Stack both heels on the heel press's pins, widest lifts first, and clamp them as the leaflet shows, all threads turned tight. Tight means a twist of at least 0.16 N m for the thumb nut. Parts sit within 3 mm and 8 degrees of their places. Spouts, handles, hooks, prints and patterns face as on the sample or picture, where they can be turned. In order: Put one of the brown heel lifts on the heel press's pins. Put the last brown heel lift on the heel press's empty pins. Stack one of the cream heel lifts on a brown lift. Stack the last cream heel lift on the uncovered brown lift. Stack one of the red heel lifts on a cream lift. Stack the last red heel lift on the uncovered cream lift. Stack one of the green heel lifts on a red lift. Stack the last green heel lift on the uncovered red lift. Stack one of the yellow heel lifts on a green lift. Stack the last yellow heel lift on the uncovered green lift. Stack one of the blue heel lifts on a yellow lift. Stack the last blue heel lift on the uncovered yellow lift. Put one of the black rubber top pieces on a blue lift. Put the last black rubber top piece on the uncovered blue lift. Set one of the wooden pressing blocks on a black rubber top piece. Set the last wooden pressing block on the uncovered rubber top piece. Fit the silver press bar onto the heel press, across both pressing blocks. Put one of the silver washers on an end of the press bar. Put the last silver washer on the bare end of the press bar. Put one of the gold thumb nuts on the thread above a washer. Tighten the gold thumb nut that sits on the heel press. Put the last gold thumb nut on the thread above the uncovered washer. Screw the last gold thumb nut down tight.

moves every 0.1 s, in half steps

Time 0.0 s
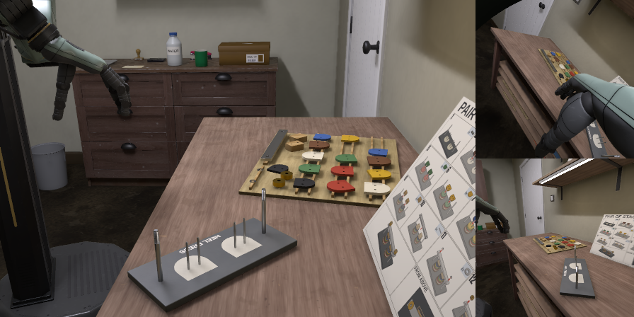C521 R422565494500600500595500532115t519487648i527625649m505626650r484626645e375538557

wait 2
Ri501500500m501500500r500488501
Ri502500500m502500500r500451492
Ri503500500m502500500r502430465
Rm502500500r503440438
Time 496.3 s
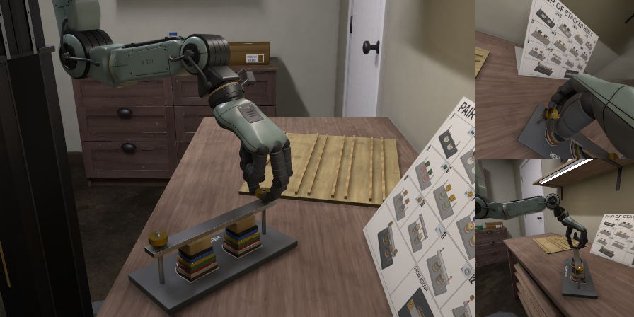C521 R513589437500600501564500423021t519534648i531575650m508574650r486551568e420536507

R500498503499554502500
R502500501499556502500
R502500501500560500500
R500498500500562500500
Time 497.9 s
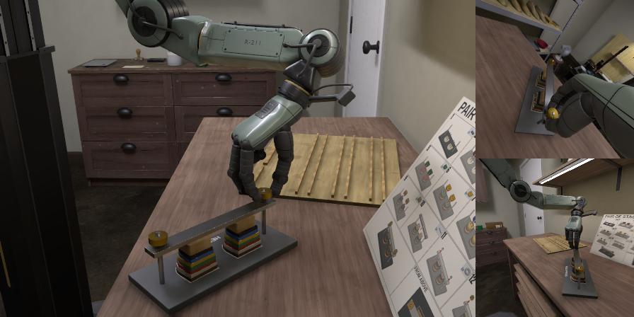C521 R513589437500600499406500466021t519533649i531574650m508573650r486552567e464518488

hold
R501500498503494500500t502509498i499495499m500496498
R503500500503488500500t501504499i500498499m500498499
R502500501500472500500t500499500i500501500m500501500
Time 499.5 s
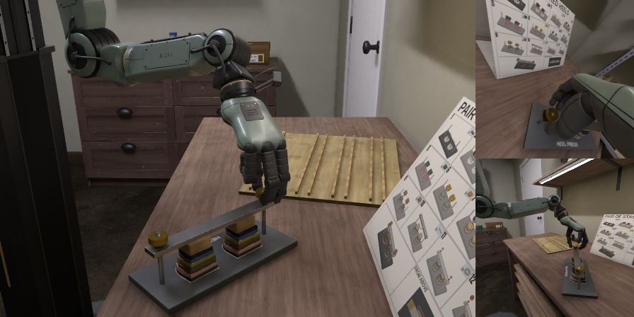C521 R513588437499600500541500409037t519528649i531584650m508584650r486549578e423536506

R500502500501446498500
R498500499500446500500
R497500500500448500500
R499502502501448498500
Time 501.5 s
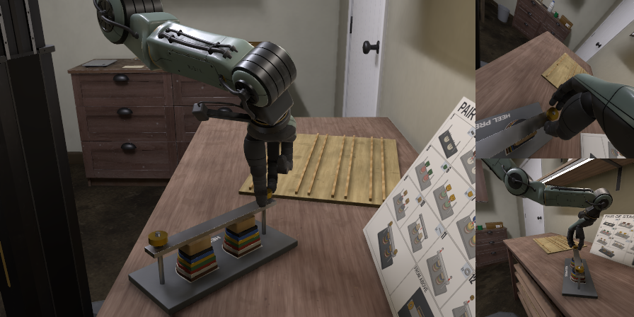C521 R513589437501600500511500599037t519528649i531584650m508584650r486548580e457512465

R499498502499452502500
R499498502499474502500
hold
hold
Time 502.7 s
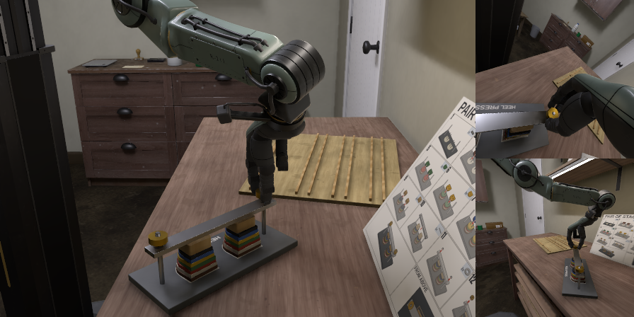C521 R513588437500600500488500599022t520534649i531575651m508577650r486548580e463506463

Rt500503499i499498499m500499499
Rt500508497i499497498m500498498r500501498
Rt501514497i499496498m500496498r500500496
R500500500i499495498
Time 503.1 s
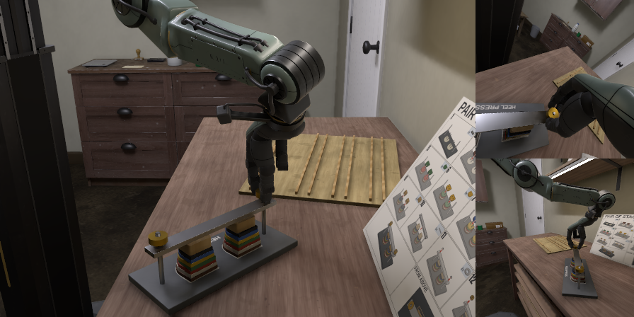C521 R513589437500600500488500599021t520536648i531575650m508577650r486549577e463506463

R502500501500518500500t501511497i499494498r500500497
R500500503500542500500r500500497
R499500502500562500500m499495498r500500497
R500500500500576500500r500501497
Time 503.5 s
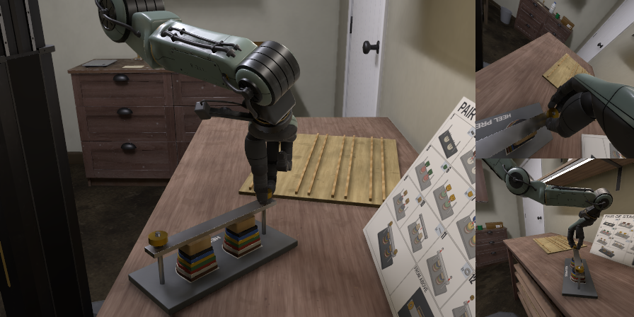C521 R513589437499600500525500597020t519536648i531574650m508577650r486548573e455513466

R500500500500584500500r500501497
R500500500500586497500
R500500500500588497500r500501497
R500500500500586500500
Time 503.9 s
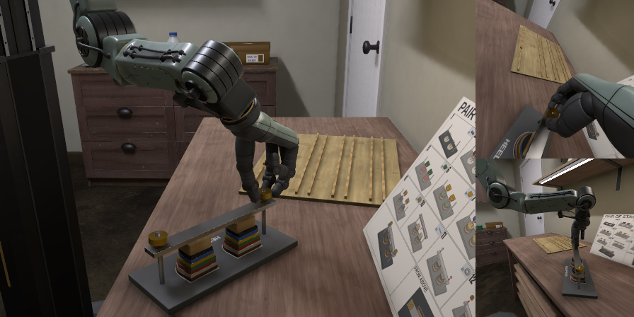C521 R513589437500600500579500561020t519536648i531574650m508576649r486550570e439526478

R500500500500584500500
R500500500498578499500r500501498
R500500500498574499500
R500500500498570499500
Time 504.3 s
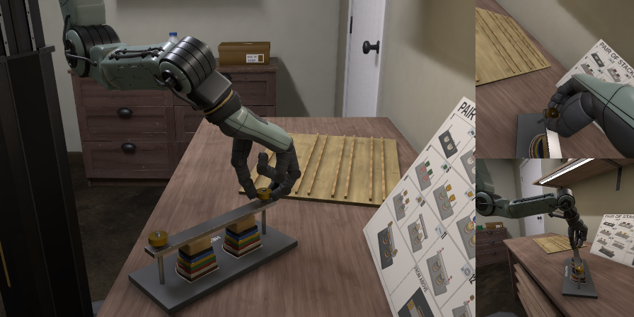C521 R513589437500600500600500505020t519536648i531574650m508576649r486551567e428533493

R500498500498564499500
R501498498500560500500
R501500498500558500500
R500498500498556499500
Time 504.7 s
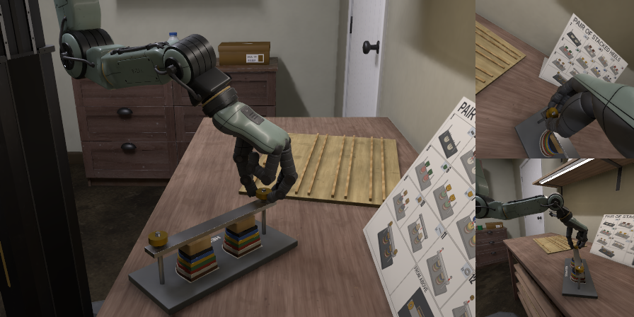C521 R513589437500600500592500460020t519536648i531574650m508576649r486551567e422536502

R500498500498552499500
R501500498500552500500
R500498500500552500500
R500498500500552500500
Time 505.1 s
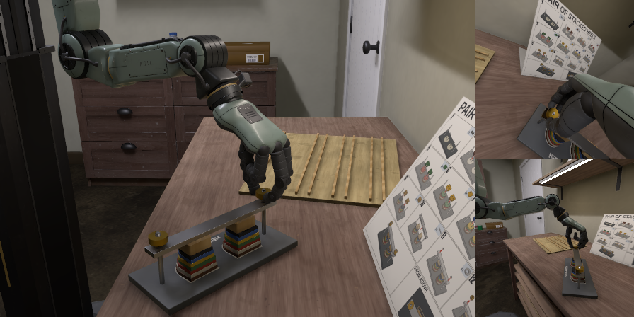C521 R513589437501600500568500427020t519536648i531574650m508576649r486551567e420536506

R500500500500554500500
R500498500499554502500
R500498500499556502500
R498498499500560500500
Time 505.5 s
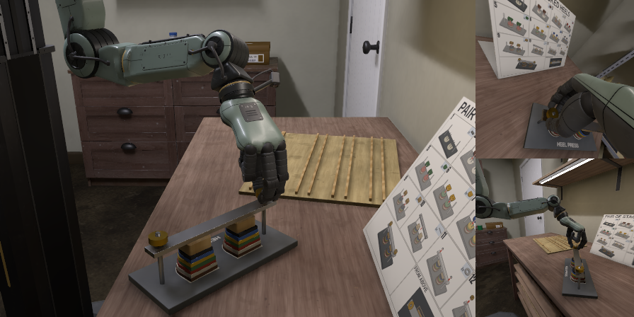C521 R513589437500600500531499405020t519536648i531574650m508576649r486551567e423536506

R498498499502562501500
R500500500502568501500
R500498500500574500500
R500498500500576500500
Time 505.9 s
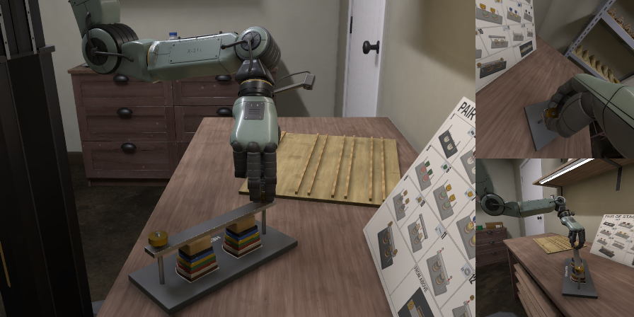C521 R513589437501600500478500402020t519536648i531574650m508576649r486551567e434533503

R498500499502580501500
R498498499502584501500
R500498500502582501500
R500498500502580501500
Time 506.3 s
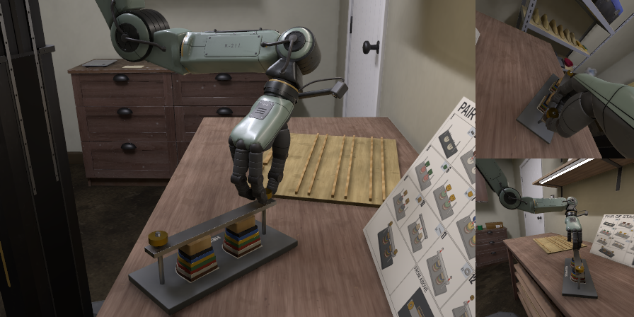C521 R513589437500600500424500434020t519536648i531574650m508576649r486551567e452526496

R498498499502572501500
R498498499502554501500
R499498502500534500500
hold
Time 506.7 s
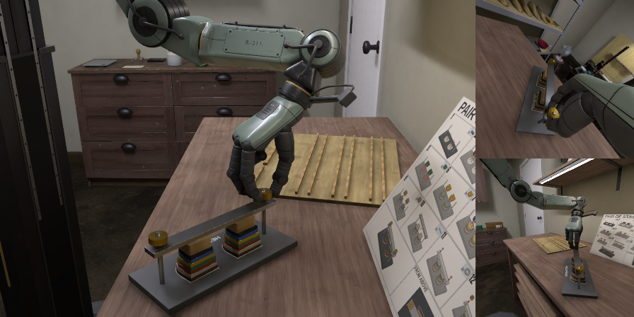C521 R513589437500600499406500466020t519536648i531574650m508576649r486551567e464518489

hold
R497498500503496500500t502509498i499495499m500497499
R500500500500490500500t501503500i500498500m500499500
R499500502500472500500t499500500i500501500m500501500
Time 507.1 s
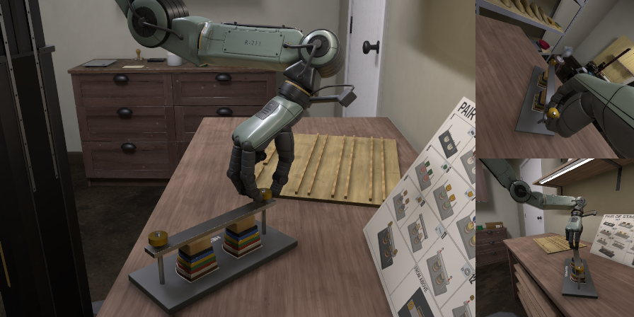C521 R513589437500600500408500460021t519535649i531574650m507576649r486551567e463518489

R499500502500450500500
R498500499500432500500t499499500m500501500
R500500500500420500500i500501500m500501500
R499502502498416499500t499498499i500503500m500503500
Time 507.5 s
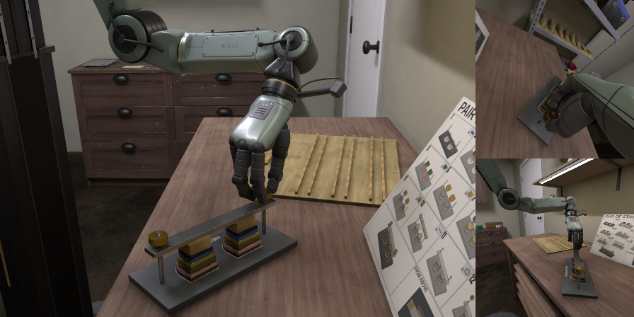C521 R513589437499600501442500419025t519533649i531576650m507578649r486551567e451527496

R499500502498418499500t500495499i500508500m500506500r500499503
R499500502498418499500i500508500r500499506
R500500500498422499500t501497500i500505500r500499508
R500500500498428499500m501502500r500499507
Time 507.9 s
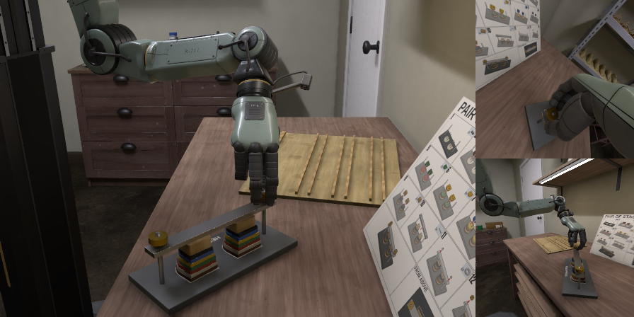C521 R513589437499600500492500400036t519528648i531584650m508583649r486550573e434534503

R500500500500432497500t500500501r500499506
R500500500500436497500r500499504
R498500499498440499500
R500500500498442499500
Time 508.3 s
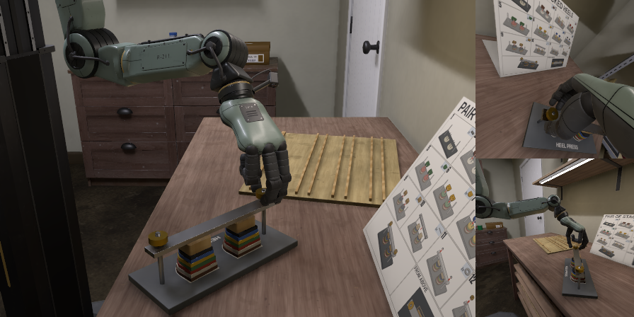C521 R513589437499600500545500411037t519528649i531584650m508584649r486549579e423536506

R500500500500444497500
R500498500500446497500
R500498500501448498500
R498500499500448500500
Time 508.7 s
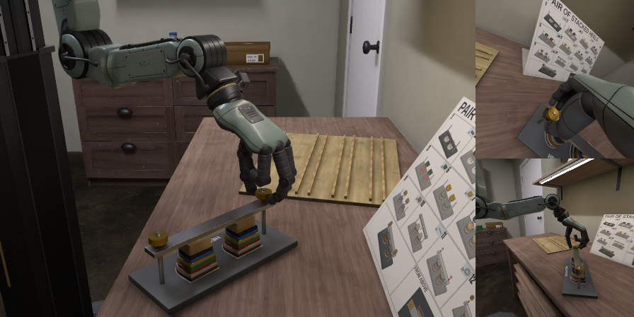C521 R513589437500600500578500437036t519528649i531584650m508584649r486549579e420536506

R500500497500448500500
R500500500500446500500
R500500500500446500500
R498500499500444500500
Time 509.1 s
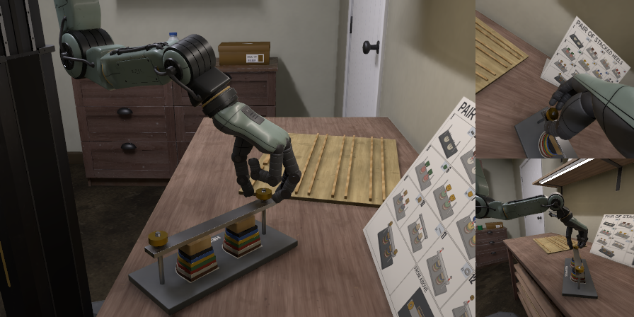C521 R513589437500600499597500474036t519528649i531584650m508584649r486549579e422535502

R498500499500442500500
R501500498502438501500
R501502498502432501500
R500500500502428501500
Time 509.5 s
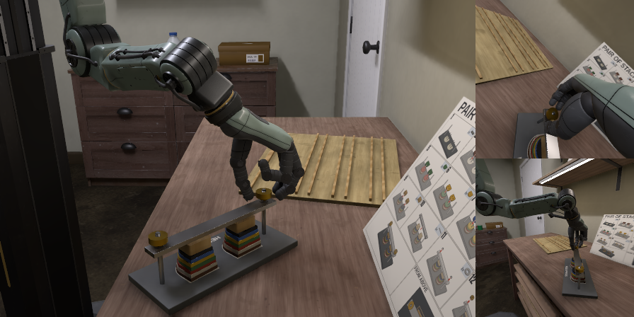C521 R513589437500600499597500524036t519528649i531584650m508584649r486549579e428533492

R500500500502422501500
R498500499502418501500
R500500500502414501500
R500500500502412501500
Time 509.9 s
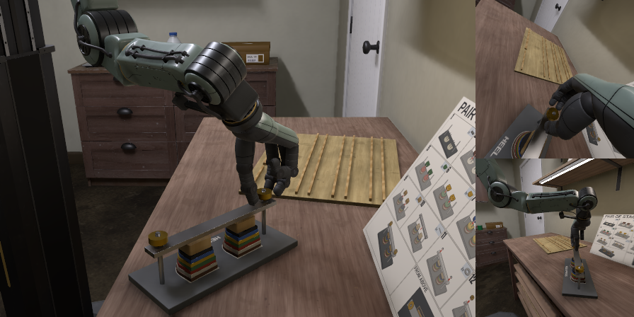C521 R513589437501600500563499578036t519528649i531584650m508584649r486549579e440525477

R500498500500412503500
R500498500499414502500
R502500501499416502500
R499498502500432503500
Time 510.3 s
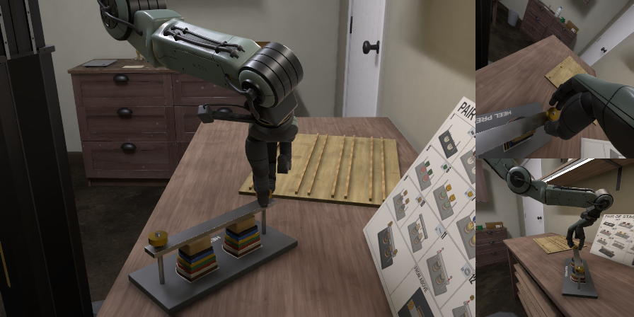C521 R513589437501600500504500600036t519528649i531584650m508584649r486549579e456512466

R500498500500452503500
R500500500500474503500
hold
R499498502499500502500
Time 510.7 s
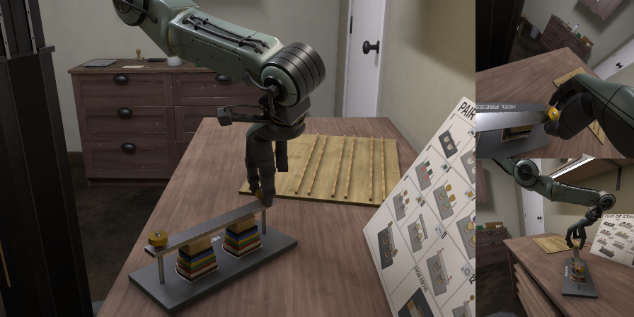C521 R513589437500600501487499599036t519528649i531584650m508584649r486549579e463506463

hold
hold
Rt500502500i500499500
Rt500505500i500496500m500496500
Rt500505500i500495500
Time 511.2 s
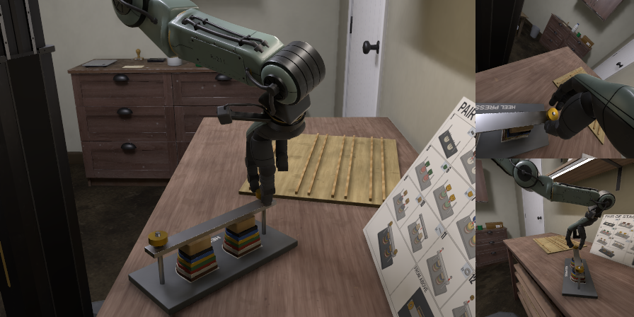C521 R513589437500600500488500599034t519530649i531583650m508584649r486549579e463506463

Rt500505500i500495500m500496500
R500500500t500505500i500495500m500496500
Rt500500499i500495500m500496500
Ri500495500m500496500
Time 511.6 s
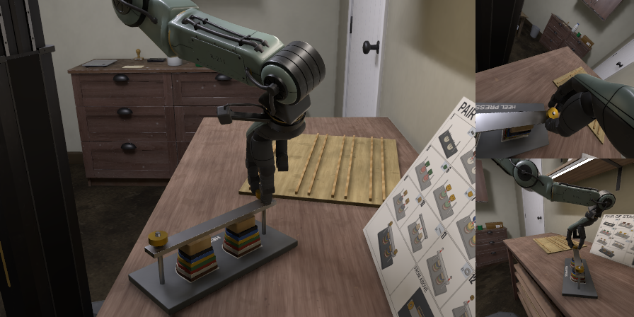C521 R513589437500600500488500599024t519534649i531577650m508578650r486549579e463506463

Rt500499500i499500500m500496501
Rm500496500
Rt500499500m500495500
Rt501504499i500496499m500499499
Rt501507498i500494499m499498498r500500497
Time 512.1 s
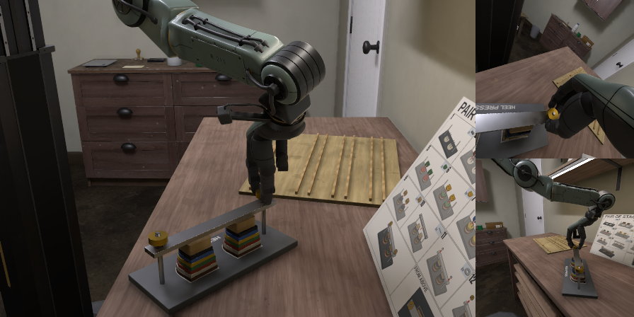C521 R513589437500600500488500599023t519533648i531576650m509575650r486549579e463506463

Rm499497498
R498500499500518500500t501507499r500500496
R500500500500542500500i499495499r500500497
R498500499500562500500t501507499r500500497
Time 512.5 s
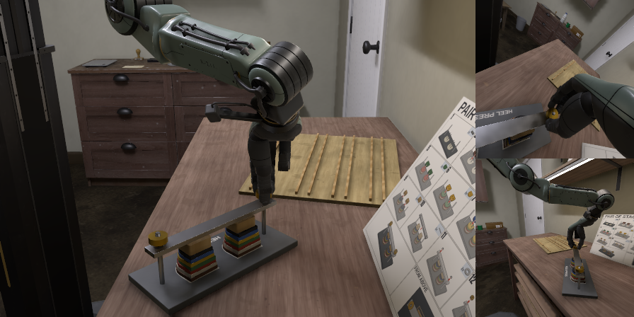C521 R513589437500600500510500600021t519534648i531575650m508574649r486549575e459510465

R498500499498578499500t501508498i499494498m500496499r500501497
R498502499498584499500t502509498r500501497
R500502500501586498500t502510498i499493498m500495498r500501497
R500500500501588498500r500501497
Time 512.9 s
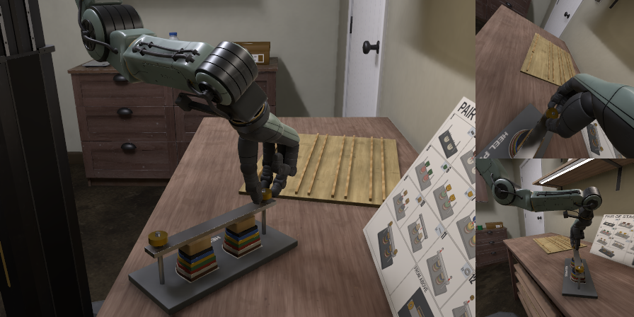C521 R513589437499600501568500574021t519534648i531574650m508574649r486550571e444523474

R497500500498588499500r500501497
R497500500498586499500
R499500502498580499500r500501498
R499500502498574499500
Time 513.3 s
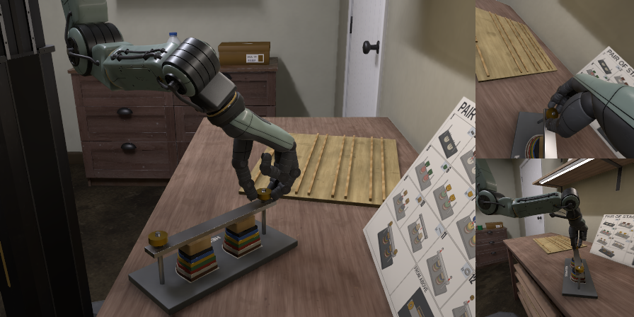C521 R513589437500600500598500519021t518534649i531575650m508574649r486551568e430532489

R500500500498570499500
R500500500498564499500
R499500502498560499500
R499500502499558502500
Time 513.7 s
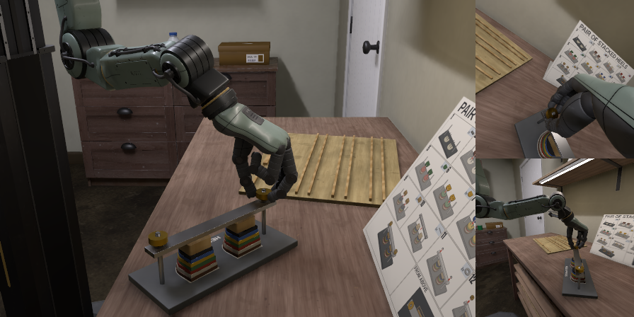C521 R513589437500600501597500476021t519534649i531575650m508574649r486551567e423535501

R500500500499556502500
R500500500498554499500
R499500502498552499500
R500500500499552502500
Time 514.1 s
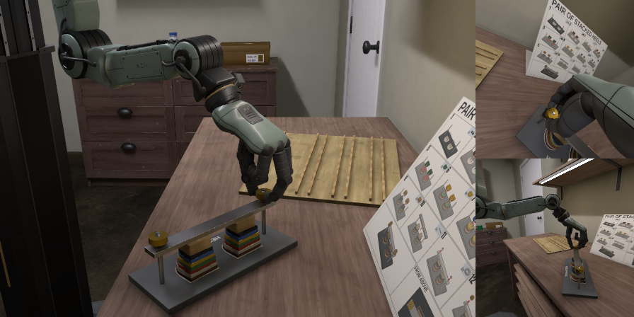C521 R513589437501600500575500434021t519534649i531575650m508574649r486551567e420536506

R500500500499554502500
R502500501500554500500t503510497i498493497m500497499
R502500501500554500500
R500500500500556500500
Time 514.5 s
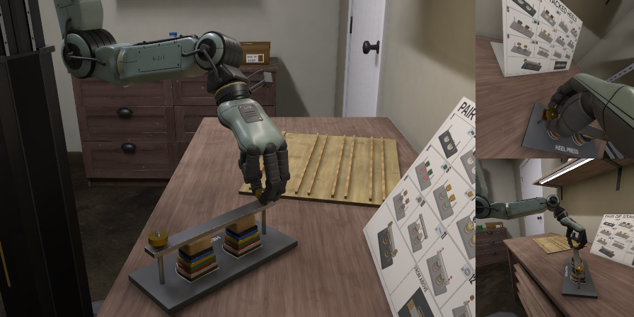C521 R513589437500600500542500409021t519534648i531575650m508574649r486551567e422536507

R500500500500560500500
R502498501502562501500
R502498501502566501500
R502500501500572500500
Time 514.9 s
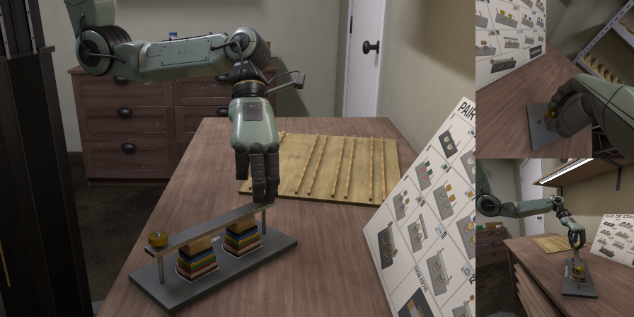C521 R513589437501600500493500400021t519534648i531575650m508574649r486551567e431534504

R502500501500578500500
R500498500502580501500
R503498500503582503500
R503500500503584503500
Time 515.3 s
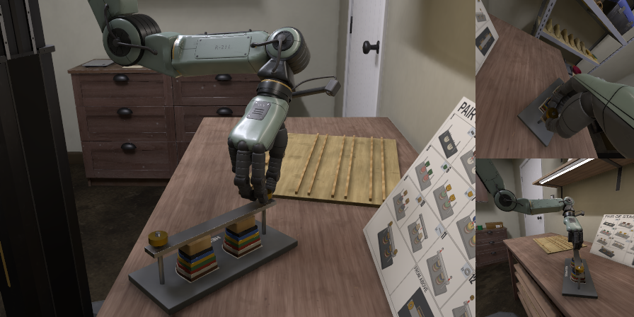C521 R513589437500600500436500423021t519535648i531575650m508574649r486551567e448528498

R501498498502582501500
R500498500502572501500
R500498500503554500500
R501498498503534500500
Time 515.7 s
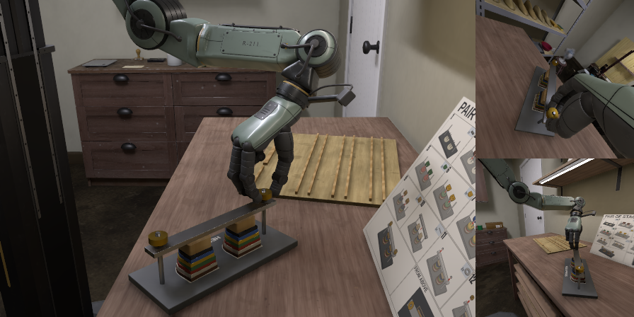C521 R513589437500600499407500462021t519534648i530575649m508574649r486551567e462519490

hold
R500498500501504498500
Rt502508498i499493498m500498499
Rt501506499i499494499m500498500
hold
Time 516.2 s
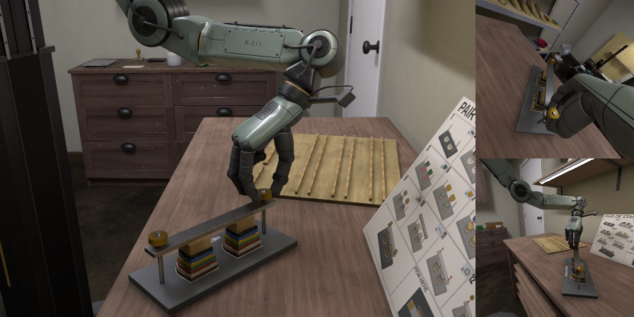C521 R513589437500600500406500466021t519534648i531575650m508574650r486551567e464518488

hold
R501498498
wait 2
R501498498500496500500i499495498
R501500498500488500500t501503500i500498500m500499500
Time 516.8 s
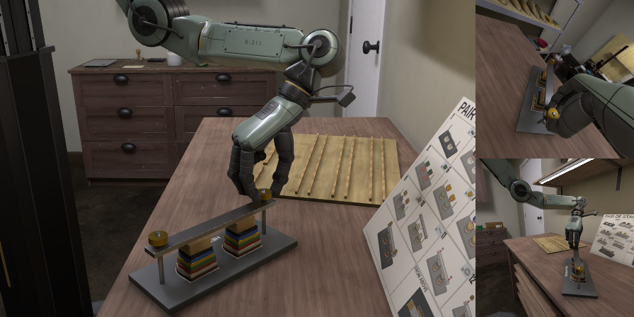C521 R513589437500600500406500465021t519534648i530575650m508574650r486551567e464518488

R500500500500472500500t500499500i500501500m500501500
R502498501500452500500
R500500500500434500500t500499500i500501500m500501500
R500502500498422499500t500499500m500501500
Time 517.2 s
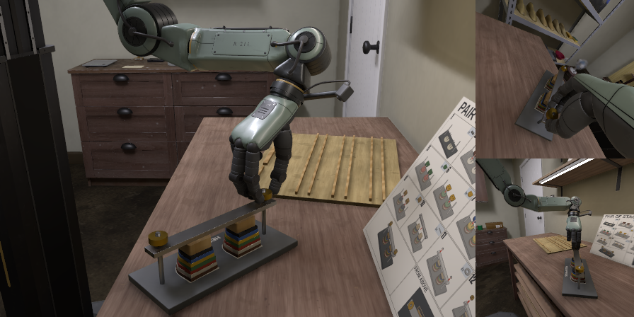C521 R513589436500600501424500435024t519533649i531576650m508576650r486551567e455524494

R500502500498416499500t500497500i500503500m500502500
R499500502500416500500t500494500i500507500m500508499r500499503
R499500502498420499500i500507500m500509499r500499506
R500502500498426499500m500506500r500499506
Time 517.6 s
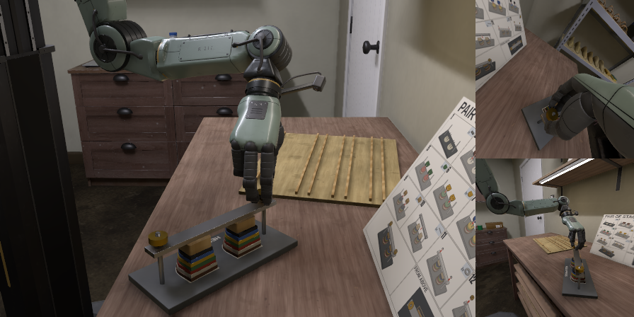C521 R513589437500600500478500402036t519528649i531582650m508583650r486550570e437532502

R499502502498430499500t501500500r500499507
R497502500498432499500t501501500r500499506
R498502499501436498500r500498505
R500502500501442498500r500499503
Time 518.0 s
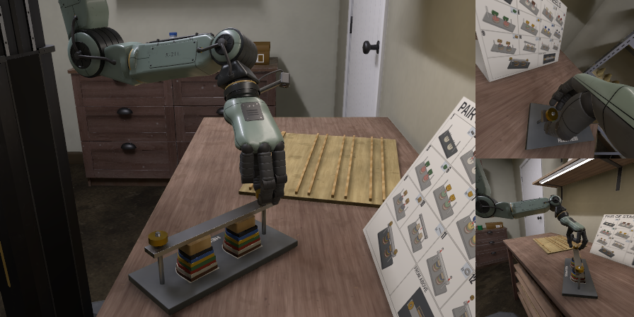C521 R513589437499600500530500405038t519527649i531584650m508585650r486549578e425535506

R500502500501444498500
R500502500501446498500
R498500499501446498500
R498500499500446500500
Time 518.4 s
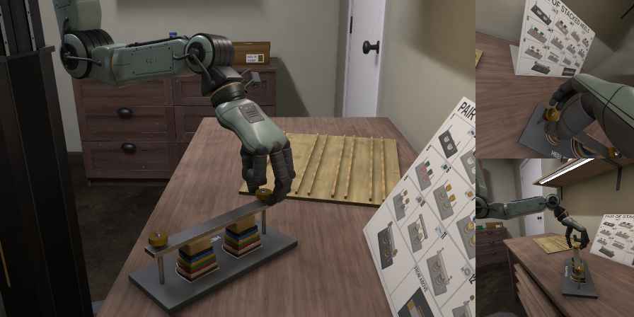C521 R513589437500600500567500426037t519528649i531584650m508585650r486548580e420536506

R500502500500448500500
R500502500501448498500
R498500499501446498500
R498500499500446500500
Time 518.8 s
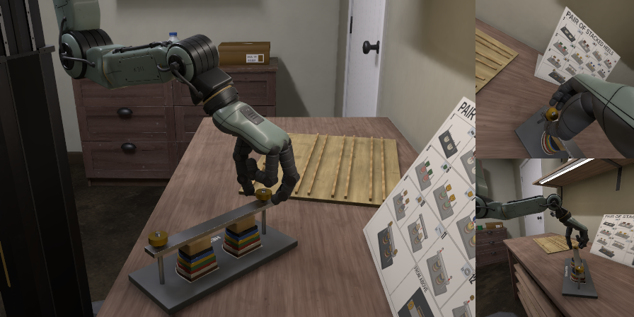C521 R513589437500600500591500459037t519528649i531584650m508585650r486548580e421536503

R500500500500446500500
R500500500500442500500
R500500500500436500500
R500500500502432501500
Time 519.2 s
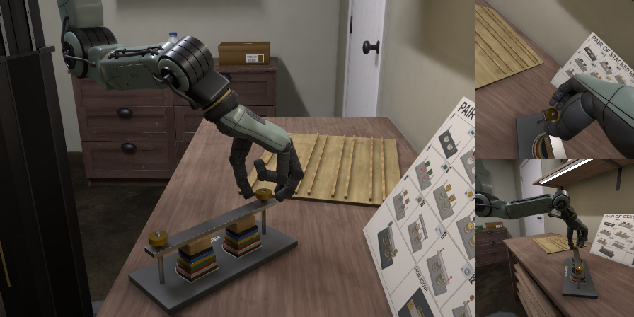C521 R513589437501600500600499504037t519528649i531584650m508585650r486548580e426534495

R498500499502428501500
R500500497502422501500
R501500498502418501500
R500500500500416503500
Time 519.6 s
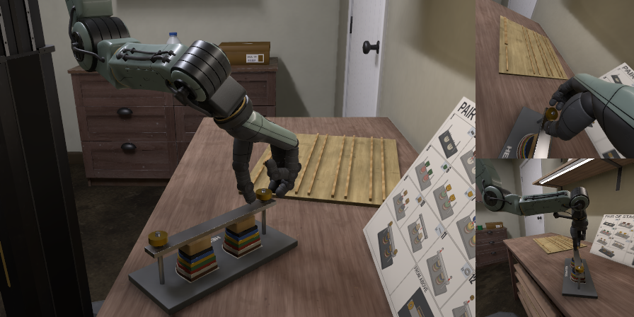C521 R513589436501600500581499559037t519528649i531584650m508585650r486548580e437527481

R499500502500412503500
R500500500500412503500
R500500500500414503500
R502498501500416503500
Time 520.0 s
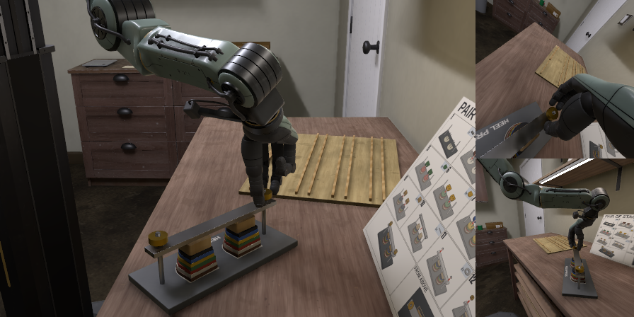C521 R513589436501600500526500596037t519528649i531584650m508585650r486548580e453515467

R500498503500432503500
R499498502499452502500
R499498502499474502500
hold
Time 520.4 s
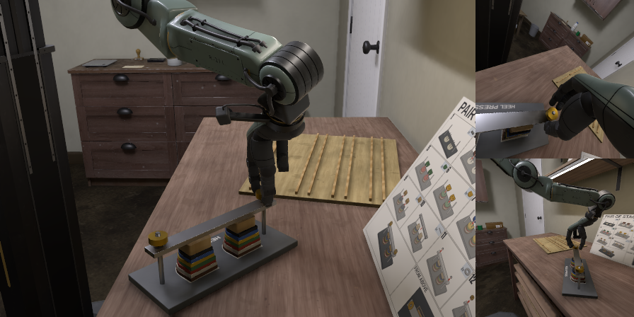C521 R513589437501600500488500599037t519528649i531584650m508585650r486548580e462506463

hold
hold
hold
hold
Rt500503500i500496500m500497500
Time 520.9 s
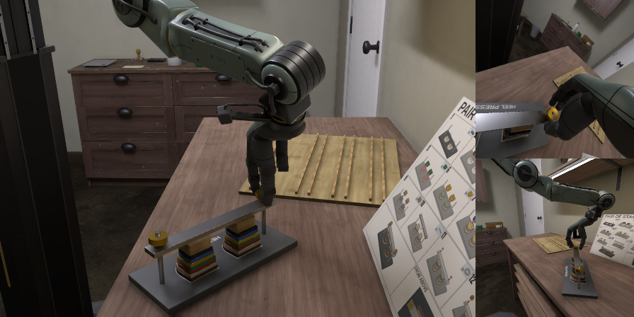C521 R513589437500600500488500599037t519528649i531584650m508585650r486548580e463506463

Rt500505500i500493500m500494500
hold
Rt500504500i500493499m500494499
Rt500504500i500493499m500494499
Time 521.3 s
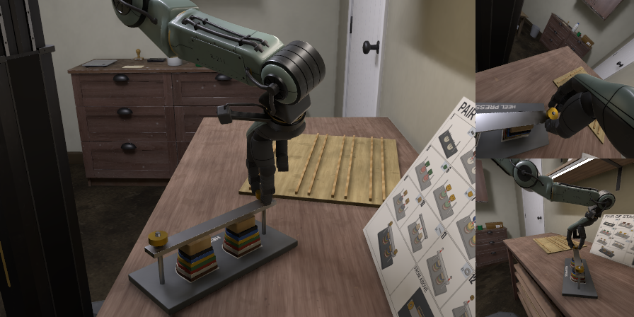C521 R513589437500600500488500599025t520533649i531576650m508578650r486548580e463506463

Rt500504500i500494500m500495500
Rt499500500i500499500m501500500
Rt500505499i499498499m500499499r500500499
Rt501509497i499496498m500497498r500500496
Rt501512497i499494498m499495498
